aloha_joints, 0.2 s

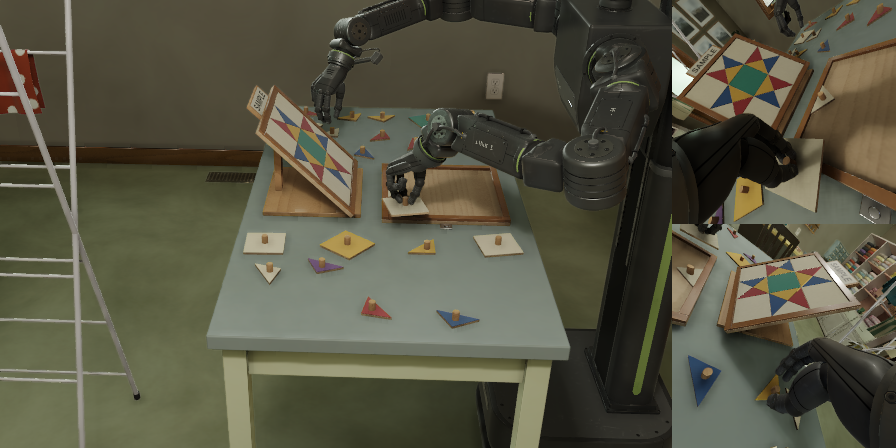R joints 90 41 -100 76 110 -47 -28, 622 -161 83, 0 0 -100, 57 82 0, 25, tips 12 20 105, 20 58 105, 5 58 106, -8 34 55, -19 33 49. L joints 59 71 -70 125 63 -53 24, 459 212 62, 0 0 -100, -83 56 0, 6, tips 13 -28 104, 20 -45 106, 5 -48 105, -8 -34 53, -18 -33 49. Torso joints 648. Base. Camera 540 1665 797, 3 -88 -48, -100 -4 0
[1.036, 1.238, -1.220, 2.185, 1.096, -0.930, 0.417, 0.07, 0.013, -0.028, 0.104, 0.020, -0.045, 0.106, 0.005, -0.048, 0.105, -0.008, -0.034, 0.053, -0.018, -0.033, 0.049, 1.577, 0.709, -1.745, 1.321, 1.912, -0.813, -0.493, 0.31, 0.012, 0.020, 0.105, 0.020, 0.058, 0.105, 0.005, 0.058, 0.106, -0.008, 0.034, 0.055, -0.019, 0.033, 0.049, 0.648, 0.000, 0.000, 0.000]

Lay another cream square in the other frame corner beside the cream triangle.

[1.048, 1.161, -1.229, 2.193, 1.116, -0.953, 0.353, 0.00, 0.013, -0.031, 0.104, 0.019, -0.043, 0.105, 0.005, -0.047, 0.105, -0.008, -0.034, 0.054, -0.017, -0.034, 0.049, 1.576, 0.721, -1.795, 1.167, 1.839, -0.739, -0.286, 0.31, 0.012, 0.021, 0.105, 0.020, 0.058, 0.105, 0.005, 0.058, 0.106, -0.008, 0.034, 0.055, -0.018, 0.034, 0.049, 0.648, 0.000, 0.000, 0.000]
